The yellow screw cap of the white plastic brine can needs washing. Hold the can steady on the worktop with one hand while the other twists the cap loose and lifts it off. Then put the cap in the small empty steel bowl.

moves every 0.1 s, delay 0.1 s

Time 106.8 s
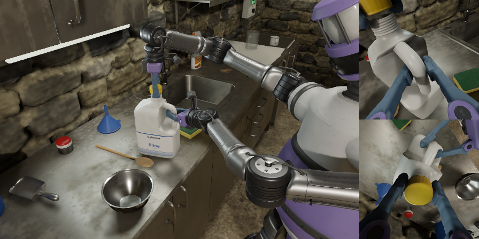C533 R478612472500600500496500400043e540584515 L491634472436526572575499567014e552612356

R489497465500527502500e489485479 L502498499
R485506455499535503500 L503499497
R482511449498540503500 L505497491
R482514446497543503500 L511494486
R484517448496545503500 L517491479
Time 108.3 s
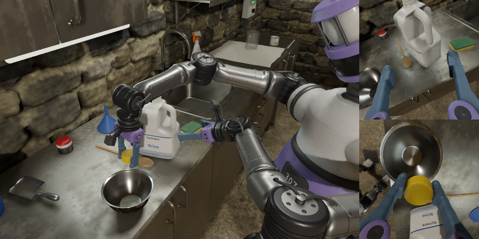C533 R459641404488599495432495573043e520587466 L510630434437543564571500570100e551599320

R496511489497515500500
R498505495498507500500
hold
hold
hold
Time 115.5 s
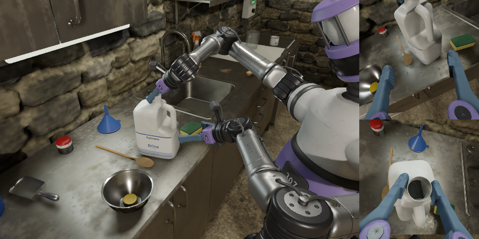C533 R475617472445572543561499579040e546575518 L511631433437544563571500571100e552598319

R500494501
R499488504e504494500
R497482508500502501500
R495480517500503501500
R492479527500504501500
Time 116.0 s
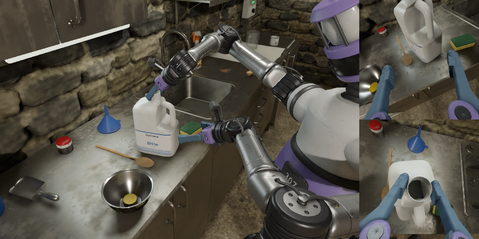C533 R474614474447573543562499579040e547574518 L511631433437545563571500571100e552598319

R487484539500505501500
R484489548500506502500
R485494554500507501500e511509513
R488496557501508500500e511508512
R493496558501508501500e511510512
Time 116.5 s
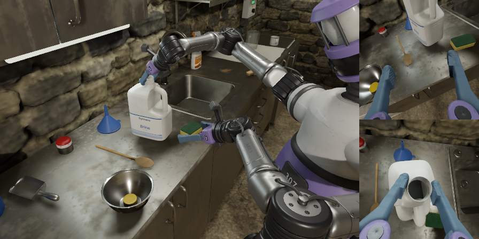C533 R466609497451573548570500572040e552578524 L511631433437545563571500571100e552598319

R498496559500508501500e513512513
R503497559500507501500e515512514
R507498556500507500500e515512513
R507501549500506500500e510514510
R506505539500505501500e509516509
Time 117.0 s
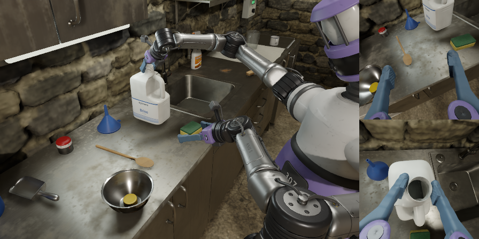C533 R464609531459573555579499561040e559584532 L511631433437545563571500571100e552598319

R505509528500504501500
R504511518
R503510508
R501507500
R501503497
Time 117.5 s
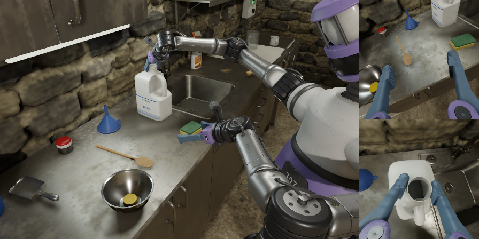C533 R466616546462572557583499556040e563591536 L511631433437545563571500571100e552598319

R501504498500501500520
hold
hold
R500504500499500500500
hold
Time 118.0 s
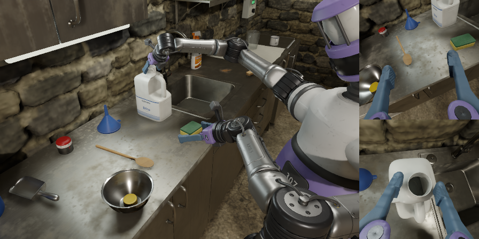C533 R466618546462572558583499556060e563591535 L511631433437544563571500571100e552598319

hold
hold
hold
R502497499500500500520
R503493497
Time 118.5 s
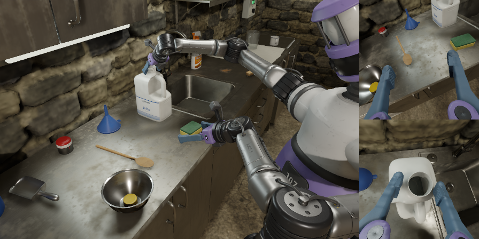C533 R466618546462572558583500556060e563592536 L511631433437544563571500571100e552598319

R505486493
R508481488
R513479483
R520479480500500500520
R528482476
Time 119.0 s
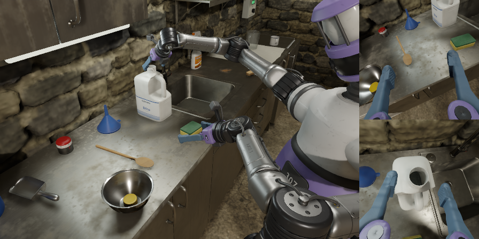C533 R470610541462572558583500556080e564591536 L511631433437544563571500571100e552598319

R534487474
R536490476
R533493478
R524497484
R514499491
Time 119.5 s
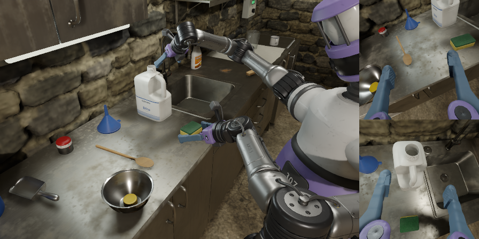C533 R488603528461572558583500556100e570594539 L511631433437544563571500571100e552598319

R506499496
hold
R500500500
hold
hold
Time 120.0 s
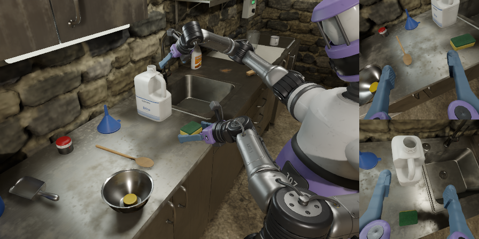C533 R492602526461572558583500556100e571595540 L511631433437544563571500571100e552598319

hold
hold
hold
hold
hold
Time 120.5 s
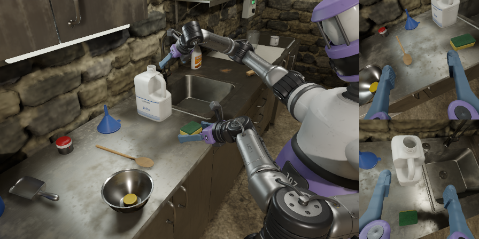C533 R492602526462572558583500556100e571595540 L511631433437544563571500571100e552598319

hold
hold
hold
hold
hold
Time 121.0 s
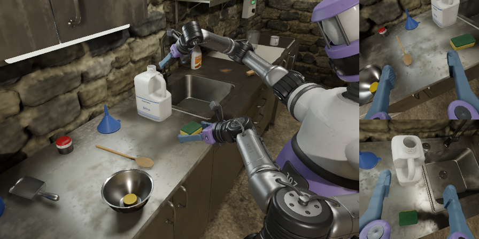C533 R492602526462572558583500556100e571595540 L511631433437544563571500571100e552598319

hold
hold
hold
hold
hold
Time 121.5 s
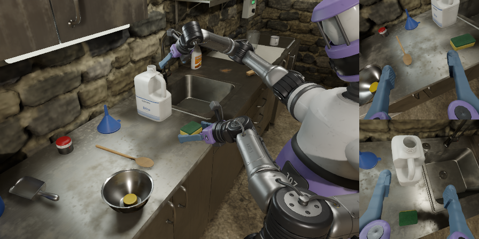C533 R492602526462572558583500556100e571595540 L511631433437544563571500571100e552598319

done
